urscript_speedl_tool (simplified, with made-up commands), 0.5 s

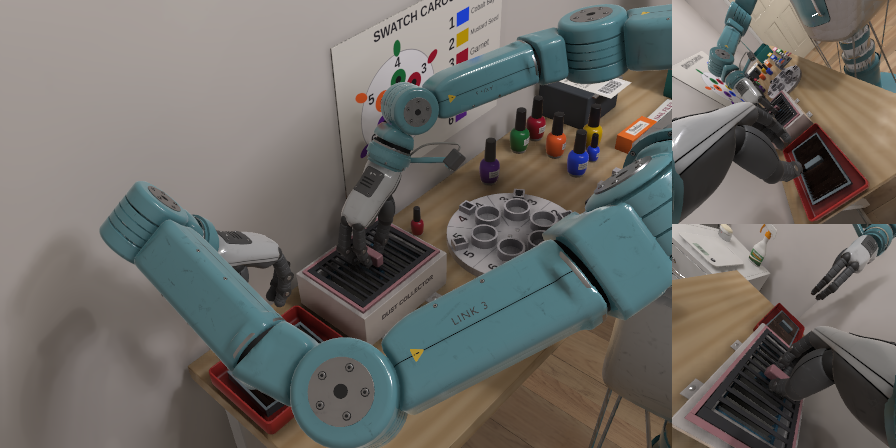R -16 723 809, -2 100 -1, -73 -2 -68, 12, tips 15 33 125, 21 59 126, 4 60 125. L -154 647 638, 0 100 0, -71 0 -70, 34, tips 15 -22 124, 21 -71 125, 4 -72 126. Camera 808, -6 63 77, 100 9 0

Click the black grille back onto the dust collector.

right: speedl(in_tool([-0.001, -0.002, -0.093, 0.00, 0.00, 0.00]), a=5)
right: rq_move(168)
right: set_thumb([0.000, -0.024, 0.001])
right: set_index([0.000, 0.028, -0.001])
right: set_middle([0.000, 0.025, 0.001])
left: speedl(in_tool([0.000, 0.000, 0.000, 0.00, 0.00, 0.00]), a=5)
left: rq_move(164)
left: set_thumb([0.000, 0.000, 0.000])
left: set_index([0.000, 0.000, 0.000])
left: set_middle([0.000, 0.000, 0.000])
